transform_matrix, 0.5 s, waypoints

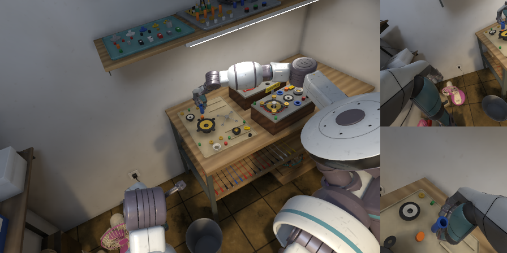R 961 -209 72, 0 0 -100, 99 -12 0, 31, tips 21 30 153, 34 81 155, 9 81 154. L 513 456 293, 0 0 -100, -100 0 0, 119, tips 21 14 152, 30 -130 154, 6 -130 154. Base. Camera 130 503 944, 59 -42 -69, -69 -71 -16
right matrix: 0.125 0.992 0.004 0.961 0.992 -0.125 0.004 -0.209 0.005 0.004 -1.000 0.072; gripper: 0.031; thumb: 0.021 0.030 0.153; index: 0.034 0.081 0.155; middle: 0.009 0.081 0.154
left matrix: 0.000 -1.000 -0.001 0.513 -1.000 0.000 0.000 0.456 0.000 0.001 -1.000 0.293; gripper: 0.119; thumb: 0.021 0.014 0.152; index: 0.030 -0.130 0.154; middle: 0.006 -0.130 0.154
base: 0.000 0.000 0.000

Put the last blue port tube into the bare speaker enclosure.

right matrix: 0.125 0.992 0.004 0.961 0.992 -0.125 0.004 -0.209 0.005 0.004 -1.000 0.088; gripper: 0.015; thumb: 0.022 0.038 0.152; index: 0.033 0.076 0.154; middle: 0.009 0.077 0.153
